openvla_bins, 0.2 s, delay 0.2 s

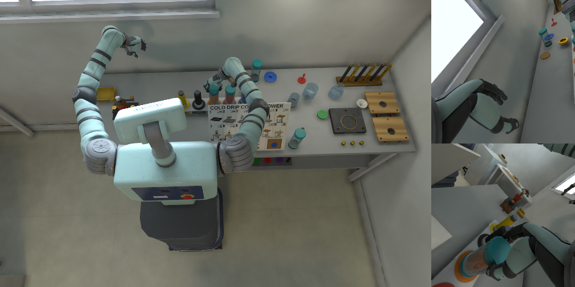R -9 -288 1477, 1 40 92, -100 5 -1, 52, tips 12 8 104, 18 73 105, 3 73 105. L -371 -449 1353, 1 40 92, -53 78 -33, 40, tips 13 -13 105, 18 -66 105, 4 -65 105. Base. Camera 1419, -1 -40 -92

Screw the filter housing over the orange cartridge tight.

128 129 128 128 155 190 115 128 128 128 128 128 128 128 128 128 128 128 128 128 128 128 127 128 128 128 128 128 128 128 128 128 128 128 128
